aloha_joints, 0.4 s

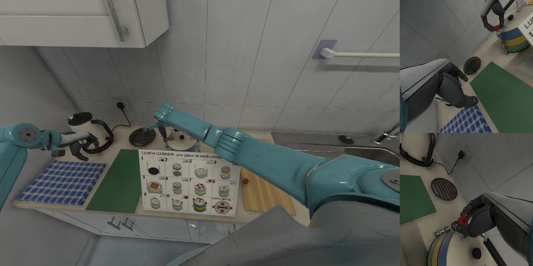R joints 57 4 -48 51 17 -63 40, 642 -93 205, 0 1 -100, 100 -4 0, 21, tips 16 27 125, 24 64 125, 7 64 125. L joints 53 24 -33 68 52 -69 -17, 609 208 262, 0 0 -100, -82 57 0, 30, tips 15 -16 124, 15 -78 125, 6 -44 74. Torso joints 475. Base. Head -26 45. Camera 98 -36 722, 64 -31 -70, -44 -90 0
[0.925, 0.424, -0.579, 1.184, 0.915, -1.211, -0.296, 0.31, 0.015, -0.016, 0.124, 0.015, -0.078, 0.125, 0.006, -0.044, 0.074, 0.999, 0.068, -0.835, 0.896, 0.301, -1.097, 0.693, 0.22, 0.016, 0.027, 0.125, 0.024, 0.064, 0.125, 0.007, 0.064, 0.125, 0.475, 0.000, 0.000, 0.000, -0.451, 0.782]

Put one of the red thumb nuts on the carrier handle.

[0.925, 0.424, -0.579, 1.184, 0.915, -1.211, -0.296, 0.31, 0.015, -0.016, 0.124, 0.015, -0.078, 0.125, 0.006, -0.044, 0.074, 0.993, 0.061, -0.837, 0.870, 0.296, -1.072, 0.692, 0.07, 0.016, 0.033, 0.124, 0.023, 0.062, 0.125, 0.007, 0.061, 0.124, 0.475, 0.000, 0.000, 0.000, -0.449, 0.782]
